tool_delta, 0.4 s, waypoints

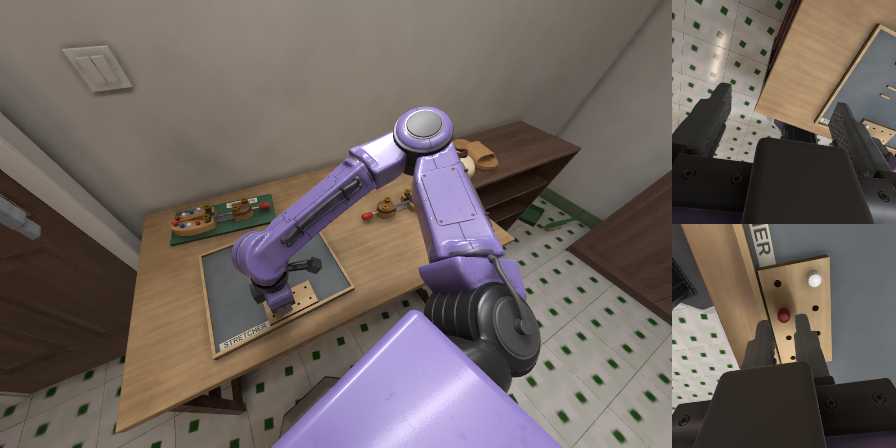R -125 529 211, 1 100 0, -47 0 88, 22. L -533 276 198, 0 100 0, 78 0 63, 94. Base. Head -39 49. Camera 593, 0 75 66, 100 0 0

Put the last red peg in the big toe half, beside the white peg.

R501500528499501500500 L500500500 B500500500 E500500
